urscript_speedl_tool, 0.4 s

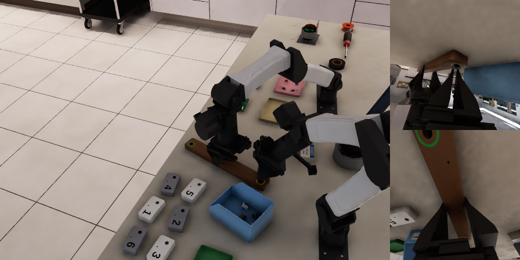R 33 871 874, 7 99 -9, 65 2 76, 41. L 149 849 770, -69 72 10, -14 0 -99, 7. Camera 889, -3 65 76, 100 5 0

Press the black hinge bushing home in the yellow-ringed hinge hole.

speedl(in_tool([0.000, 0.000, 0.000, 0.00, 0.00, 0.00]), a=5) # right
rq_move(148) # right
speedl(in_tool([0.013, 0.003, 0.004, 0.00, 0.04, 0.01]), a=5) # left
rq_move(231) # left
